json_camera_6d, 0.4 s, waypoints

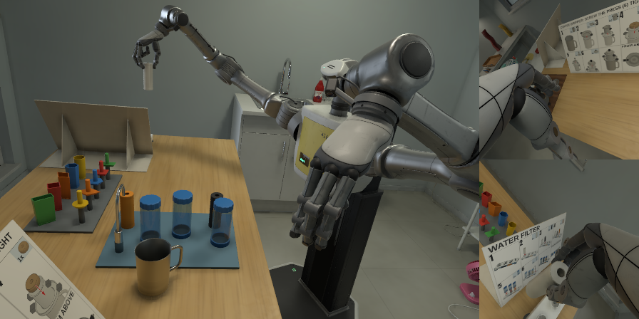R -392 -402 1348, -9 92 38, -89 10 -45, 32, tips 14 25 134, 25 73 135, 6 73 135, -11 46 60. L 120 78 455, -10 92 39, 63 -24 74, 104, tips 9 10 133, 25 -112 135, 6 -113 135, -11 -113 131. Base. Camera 601, 10 -92 -39
{"right": {"position": [-0.392, -0.402, 1.348], "rotation": [0.447, 0.379, -0.810, -0.890, 0.098, -0.446], "gripper": 0.032, "thumb": [0.014, 0.025, 0.134], "index": [0.025, 0.073, 0.135], "middle": [0.006, 0.073, 0.135], "ring": [-0.011, 0.046, 0.060]}, "left": {"position": [0.120, 0.078, 0.455], "rotation": [-0.772, -0.319, 0.549, 0.627, -0.240, 0.741], "gripper": 0.104, "thumb": [0.009, 0.010, 0.133], "index": [0.025, -0.112, 0.135], "middle": [0.006, -0.113, 0.135], "ring": [-0.011, -0.113, 0.131]}, "base": [0.000, 0.000, 0.000]}

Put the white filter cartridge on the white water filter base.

{"right": {"position": [-0.448, -0.368, 1.478], "rotation": [0.443, 0.388, -0.808, -0.891, 0.094, -0.443], "gripper": 0.017, "thumb": [0.011, 0.042, 0.130], "index": [0.025, 0.063, 0.132], "middle": [0.006, 0.066, 0.133], "ring": [-0.011, 0.047, 0.060]}, "left": {"position": [0.119, 0.079, 0.455], "rotation": [-0.772, -0.320, 0.549, 0.627, -0.242, 0.741], "gripper": 0.104, "thumb": [0.009, 0.010, 0.133], "index": [0.025, -0.112, 0.135], "middle": [0.006, -0.113, 0.135], "ring": [-0.011, -0.113, 0.131]}, "base": [0.000, 0.000, 0.000]}
